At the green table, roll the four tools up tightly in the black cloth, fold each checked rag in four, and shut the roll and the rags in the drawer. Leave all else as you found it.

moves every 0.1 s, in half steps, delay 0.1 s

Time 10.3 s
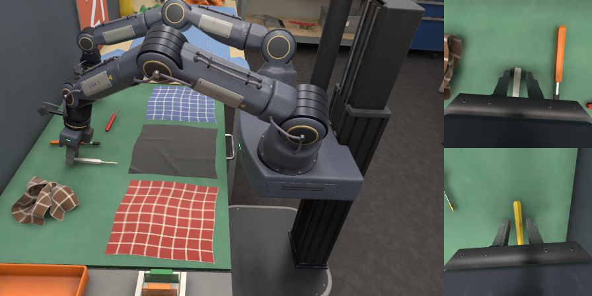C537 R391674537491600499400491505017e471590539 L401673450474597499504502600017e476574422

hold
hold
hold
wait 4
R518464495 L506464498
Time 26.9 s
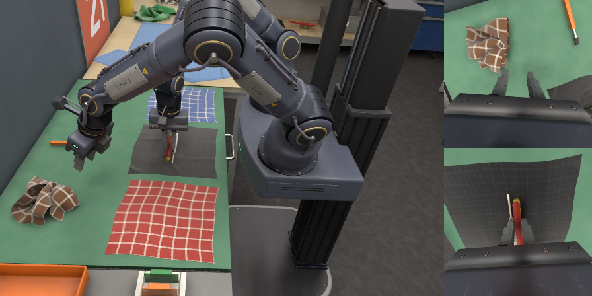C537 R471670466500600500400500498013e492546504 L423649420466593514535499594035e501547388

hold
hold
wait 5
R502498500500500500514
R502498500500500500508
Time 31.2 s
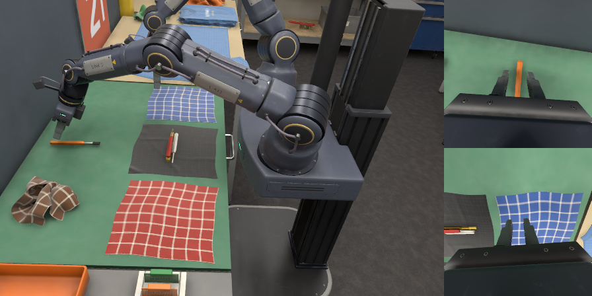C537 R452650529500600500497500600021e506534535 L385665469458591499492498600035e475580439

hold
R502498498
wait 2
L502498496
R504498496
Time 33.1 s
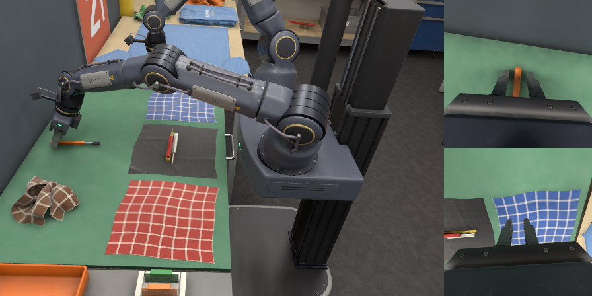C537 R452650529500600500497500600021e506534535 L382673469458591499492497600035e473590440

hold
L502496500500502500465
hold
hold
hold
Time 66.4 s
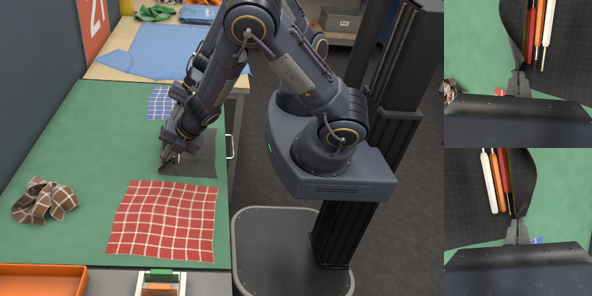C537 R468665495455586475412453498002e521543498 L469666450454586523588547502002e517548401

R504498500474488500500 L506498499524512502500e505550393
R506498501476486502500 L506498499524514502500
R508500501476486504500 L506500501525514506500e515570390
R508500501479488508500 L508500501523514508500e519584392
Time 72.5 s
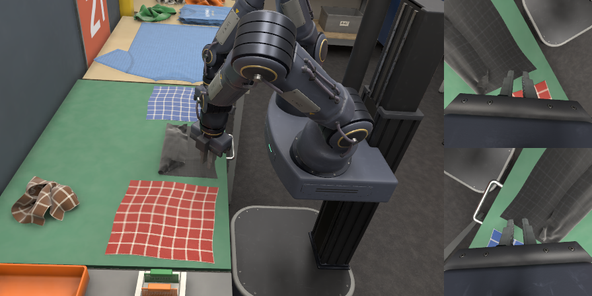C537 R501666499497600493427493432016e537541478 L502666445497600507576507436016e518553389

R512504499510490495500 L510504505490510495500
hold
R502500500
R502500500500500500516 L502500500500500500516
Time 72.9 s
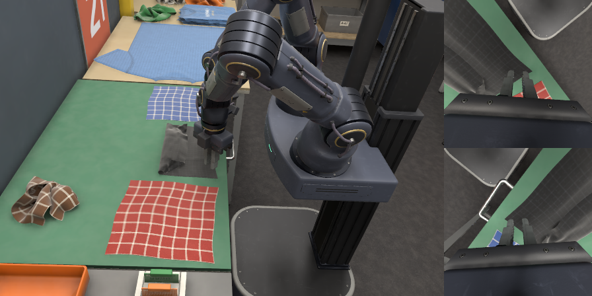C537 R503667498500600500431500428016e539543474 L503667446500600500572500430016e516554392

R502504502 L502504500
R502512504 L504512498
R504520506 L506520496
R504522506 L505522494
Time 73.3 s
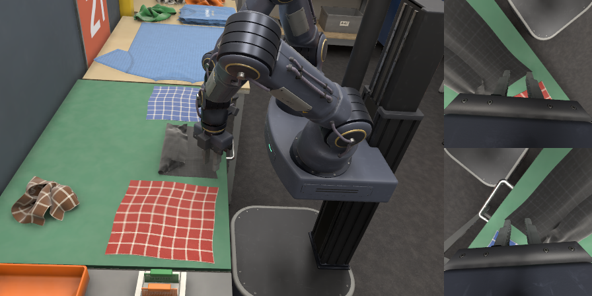C537 R503669499501600500431500428032e537544475 L504669445501600500572499430032e515555392

R505522508500502502500 L505520494502498502500
R504520506 L505520494
R504514506 L505514494
hold
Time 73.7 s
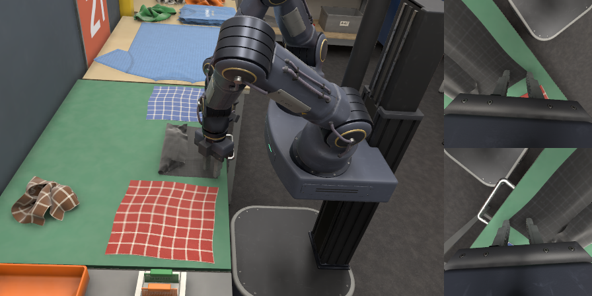C537 R504674500500600500430500428032e533546476 L505674444500600501572501431032e513557392

R502500502 L502500500
hold
hold
L500500502
R502502500 L500502502
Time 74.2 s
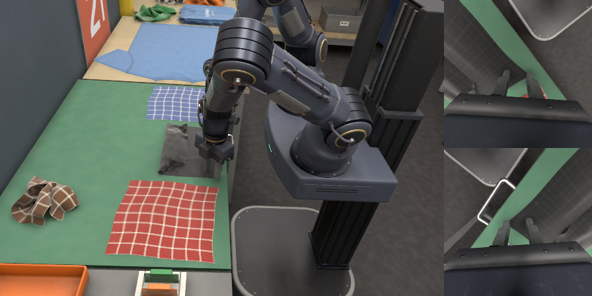C537 R504674500500600500430500428032e532546477 L505674444500600501572501431032e513557392

R502504500 L502504500
R500506502 L502506500
R500504502
R500506502 L502506500
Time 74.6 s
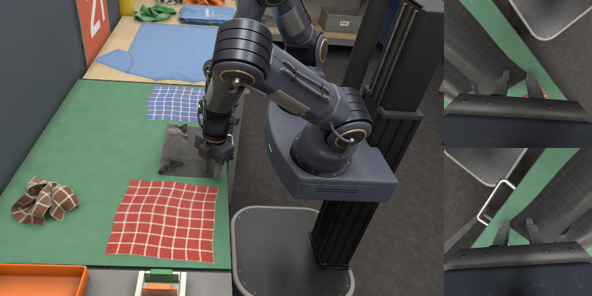C537 R504675500500600500430500428032e532546477 L505674444500600501572501431032e513557392

hold
R500504502
L502504500
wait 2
R500504500500500500490 L502504502500500500490
R498502498500500500490 L500504504500500500490
R496502496500500500490 L497504506500500500490
R494502495 L495504508
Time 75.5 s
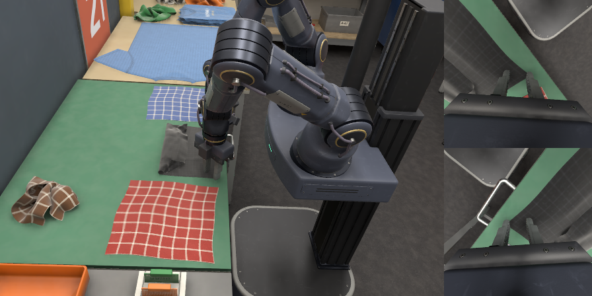C537 R504674500500600500430500428031e532547476 L505674444500600500573500431032e512557392

R496504496500500500490 L493504509500500500490
R498504496 L498502504500500500492
hold
hold
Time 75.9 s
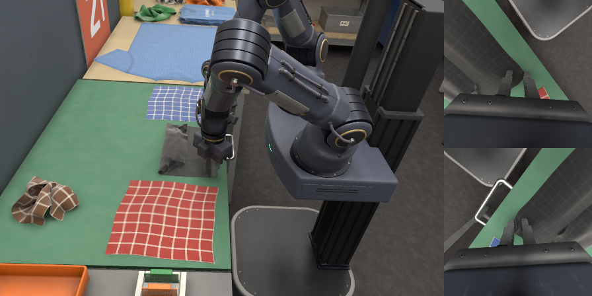C537 R503675499500600500430500428014e532547475 L504674445500600500572500431015e512558393

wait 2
R500502500500500500505
R500502500500500500493 L500504502500500500493
R498502496500500500493 L498504504500500500493
R496502494500500500491 L497504506500500500495
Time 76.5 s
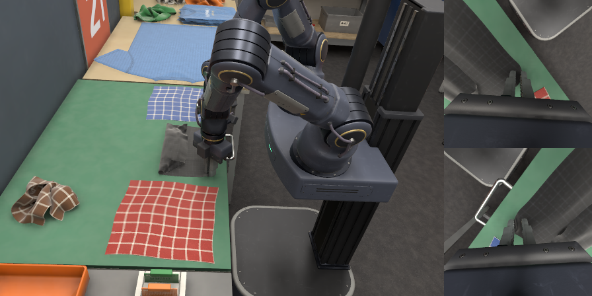C537 R503674499500600500430500428019e532547475 L503674445500600500572500431007e512558393

R493504493500500500491 L495502508
R498502496500500500495 L495502508
hold
hold
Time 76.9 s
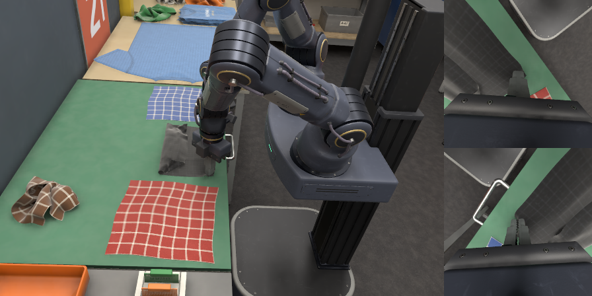C537 R502674497500600500430500428008e533548474 L503674446500600500572500431000e511558394

hold
hold
R502502502500500500495
hold
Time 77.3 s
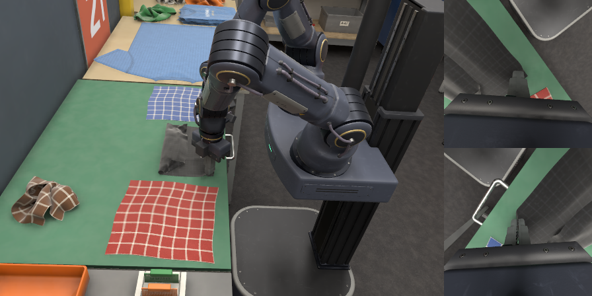C537 R501674497500600500430500428002e533548474 L503674446500600500572500431000e511558394

hold
L498492502
L498482502500502502500
L500482502
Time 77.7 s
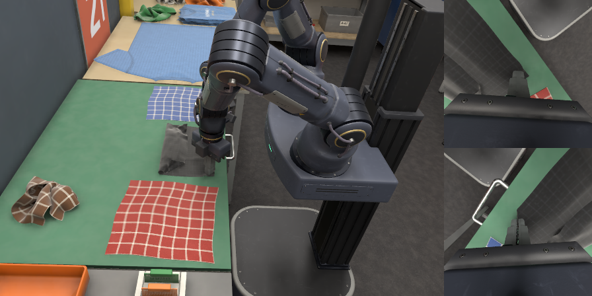C537 R501675497500600500430500428002e533548474 L502674446500600500572500431000e512557393

hold
hold
hold
L508498495500498500540
L511498491
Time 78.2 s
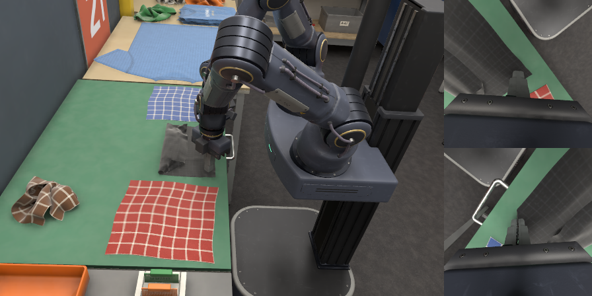C537 R501675497500600500430500428002e533548474 L502672446500600500572500430000e513556393

L509498491
hold
hold
hold
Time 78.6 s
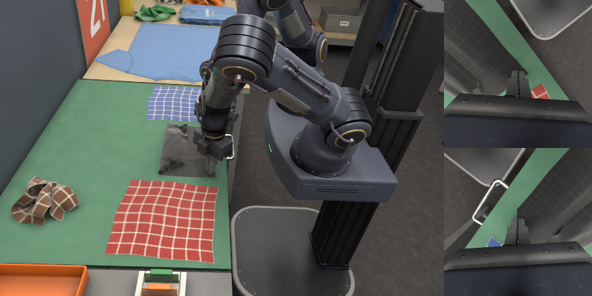C537 R501675497500600500430500428002e533548474 L504672444500600500572500431016e514556392

hold
hold
hold
L497506506
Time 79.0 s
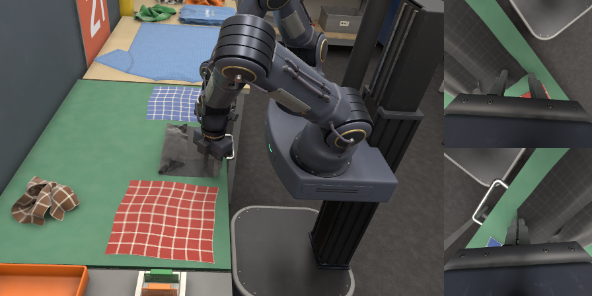C537 R501675497500600500430500428002e533548474 L504672444500600500572500431040e514556392

L491514511
L493512511
hold
L500500500500500500500
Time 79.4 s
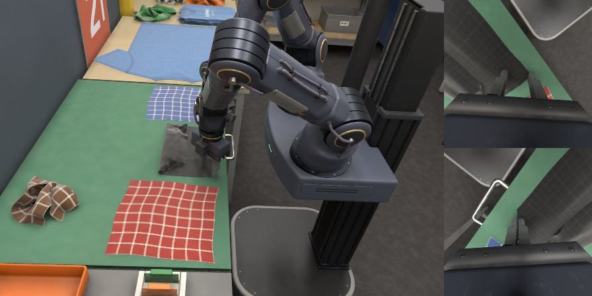C537 R501675497500600500430500428002e533548474 L502674446500600500572500431040e512558394

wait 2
L502498502
hold
L502502502
L502506502
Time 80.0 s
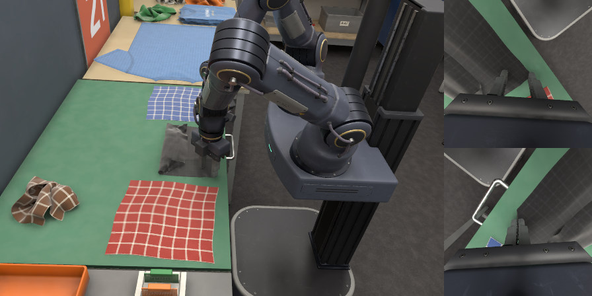C537 R501675497500600500430500428002e533548474 L502674446500600500572500431040e511558394

L500506502
L500506500
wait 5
L500506502500500500490
L498506504500500500490
L495506506500500500490
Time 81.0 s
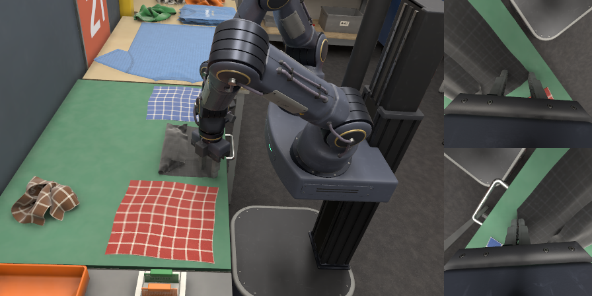C537 R501675497500600500430500428002e533548474 L502674446500600500572500431040e511558394

L493504509
L495504508500500500490
L497506506500500500490
hold
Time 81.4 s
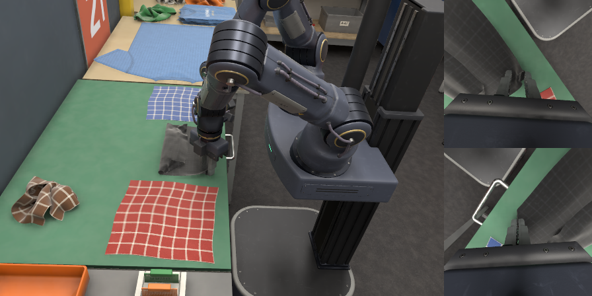C537 R501675497500600500430500428002e533548474 L501674447500600500572500431020e510559395

hold
L502506500500500500480
L500506502
L500506502
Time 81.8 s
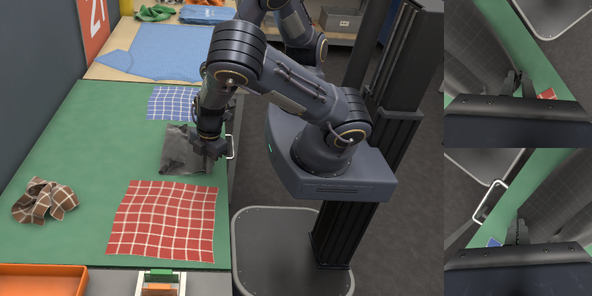C537 R501675497500600500430500428002e533548474 L500674447500600500572500431005e510559395

L496506504
L495506506
hold
hold
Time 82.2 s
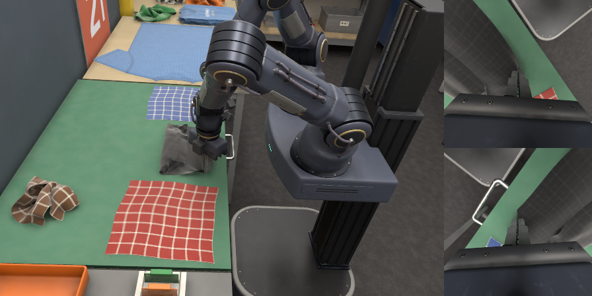C537 R501675497500600500430500428002e533548474 L500674448501600500572499431002e510559395

L496504504
hold
hold
R502500502498500500500 L498502504502498502500
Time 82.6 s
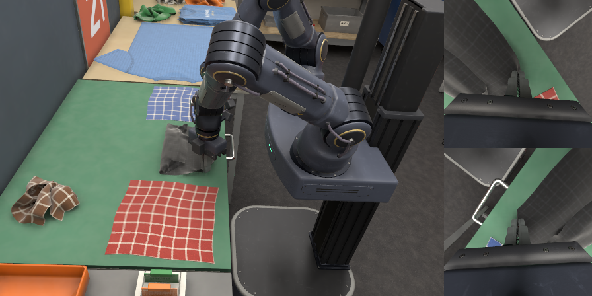C537 R501675497500600500430500428002e533548474 L500674448501600500572499431002e510559395

R498486502494506499500 L496488504508492501500
R494468502488514499500 L494474502514484501500
R490458501482520498500 L494464501520478500500
R490460501476526496500 L492466501524474498500
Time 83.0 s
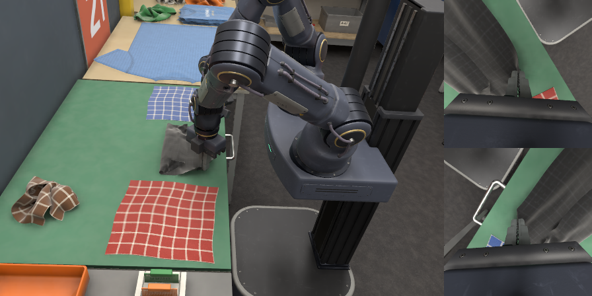C537 R500670497500600492425495434002e533544479 L499670448500600508578506438002e514557390

R488466501473528494500 L490470501526474496500
R486466501473528494500 L488472501528474496500
R486468501473526494500 L488472501526474496500
R484470501473528492500 L486474501526474494500
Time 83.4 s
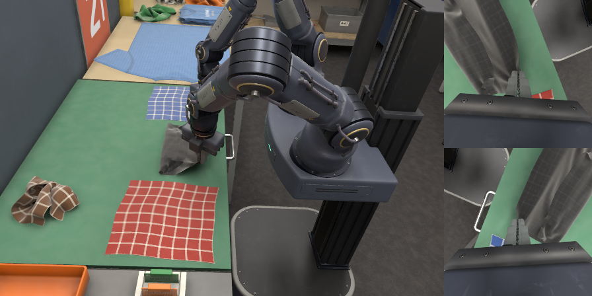C537 R497663497501597474413488452002e530539490 L496664448499596527589513456002e521556379

R480472502475528490500 L482476502525474492500
R476474502475528490500 L482480502523474490500
R474476502475526488500 L480480502523474490500
R472478502473524486500 L478480502525474490500
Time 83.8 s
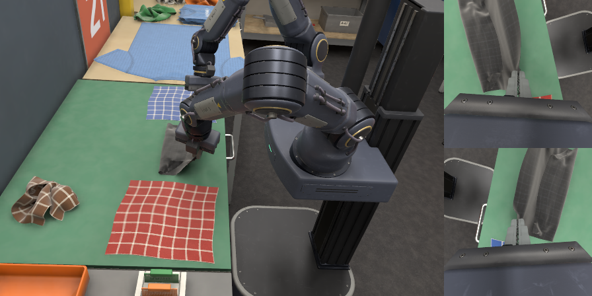C537 R492657498501590457405488473002e526538499 L492660449499590543596513475002e526560370

R468478501473524486500 L474482500527476488500
R464480501473524486500 L470484501527478488500
R462484499475520486500 L466486501527478488500
R458490500477518484500 L462488501525480486500
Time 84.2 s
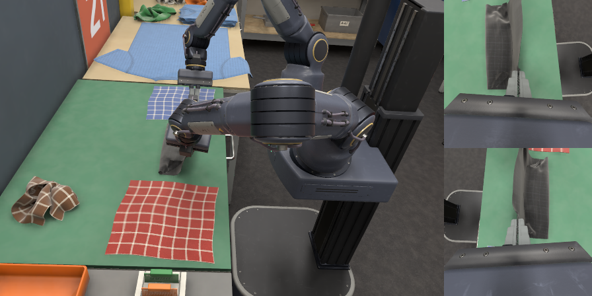C537 R485654498502580440401494490002e519541507 L486657449498581558600507493002e528570361

R456494500482516479500 L460492501520484480500
R456500502490510475500 L460498501514488473500
R458502502495504470500 L462502501507494467500
R464504499499502470500 L468504501503498468500
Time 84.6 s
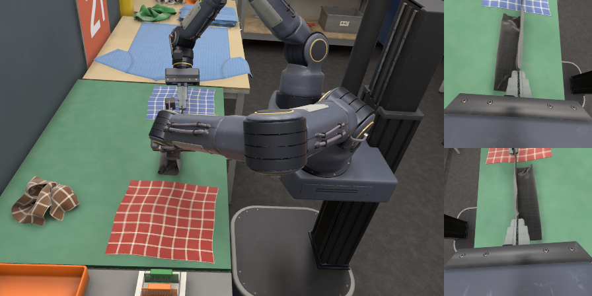C537 R475653498510574433401511497002e511549509 L477656448507574567599489502002e524580359

R480504500500502480500 L482504502500500480500
R494502501
L502498502
R502498500500500500500 L502498500500498500500
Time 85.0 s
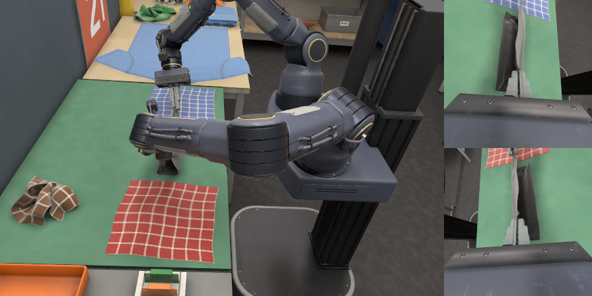C537 R473654498516573433402520498002e508553508 L475656449513573567598480502002e521582362

hold
hold
hold
R502498502
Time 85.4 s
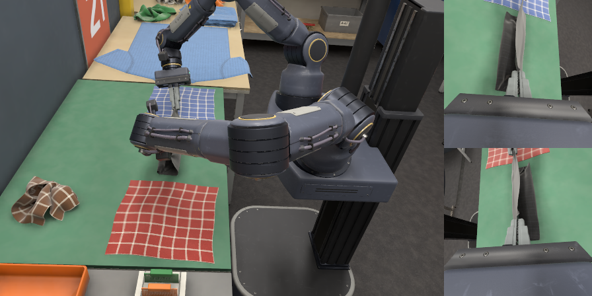C537 R473654497517573434402521498002e508553508 L475657448513573568598480503002e521582361

hold
R498500500500500496500 L498500502500502496500
R488504501499500486500 L490502501501502486500
R478508500500500476500 L482504500500502478500
R472512500500500472500 L480506500500500474500
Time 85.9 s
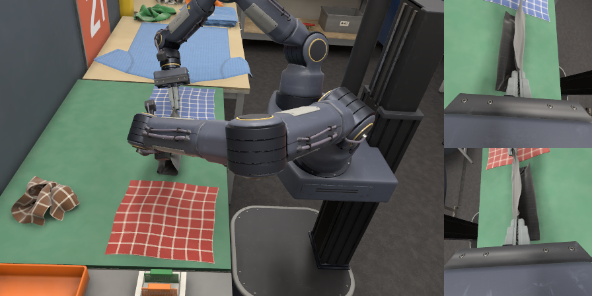C537 R471654497521571433404527498002e505558508 L473657448518571568596474502002e518585364

R474512500500500474500 L482508500500500474500
R478516502502500474500 L482510500500500474500
R480518500502498476500 L482514500498502474500
R480522500502498476500 L484518501498502474500
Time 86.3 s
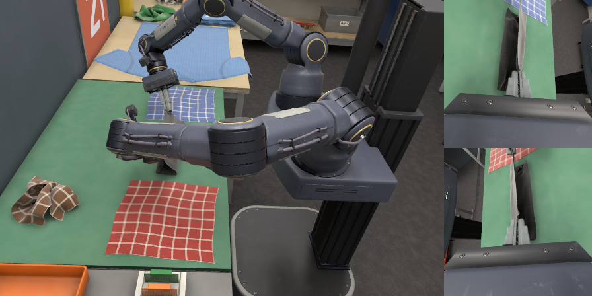C537 R465657497535567434411545498002e498569510 L469659448531567567590456502002e511591370

R482524500502498478500 L486522501498502476500
R486528501504498480500 L488524501496502478500
R488528499507498483500 L488524501494504480500
R490530501507496483500 L490526501495504482500
